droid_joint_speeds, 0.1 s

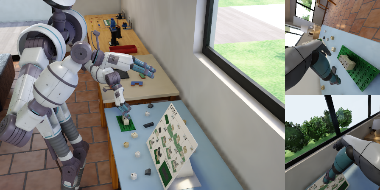R joints 19 61 32 126 -109 72 -110, 575 -439 630, 48 63 -61, 85 -52 14, 119, tips 21 -14 152, 30 130 154, 6 130 155. L joints 2 44 -32 134 24 -49 -42, 416 109 88, 56 9 -82, -15 99 1, 70, tips 21 3 153, 21 -120 154, 9 -54 92. Torso joints 545. Base. Camera 771 -1630 1135, -13 88 -46, 99 15 0

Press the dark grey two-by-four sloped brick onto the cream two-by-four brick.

[0.02, 0.02, -0.02, 0.00, 0.00, -0.01, 0.01, 0.00, 0.000, 0.000, 0.000, 0.000, 0.000, 0.000, 0.000, 0.000, 0.000, 0.64, 0.34, -0.37, -0.33, 1.17, 0.22, -0.84, 0.41, 0.000, 0.000, 0.000, 0.000, 0.000, 0.000, 0.000, 0.000, 0.000, -0.003, 0.000, 0.000, 0.00]
